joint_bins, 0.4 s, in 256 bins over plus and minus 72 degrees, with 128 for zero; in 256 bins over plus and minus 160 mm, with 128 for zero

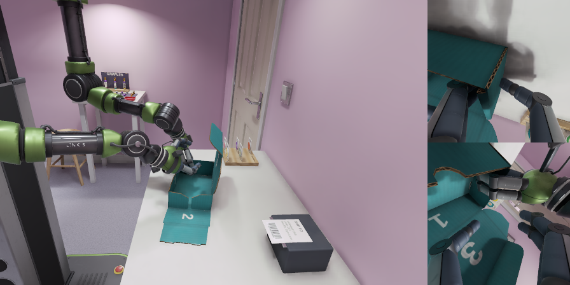R joints -27 -16 98 -18 -30 -42, 479 33 941, 59 77 -24, -50 57 65, 67, tips 0 -42 146, 12 43 147, -12 41 147. L joints -21 -7 92 -31 -73 -59, 486 102 844, 39 -30 -87, 15 95 -27, 3, tips 0 8 139, 12 -10 142, -12 -13 143. Torso joints 757. Base. Camera 455 -699 1304, 12 91 -39, 99 -10 7

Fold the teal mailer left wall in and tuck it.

135 150 113 176 99 103 135 128 127 128 128 126 128 128 129 128 128 128 128 128 128 128 0 128 128 128 128 128 128 128 128 128 128 128 128 128
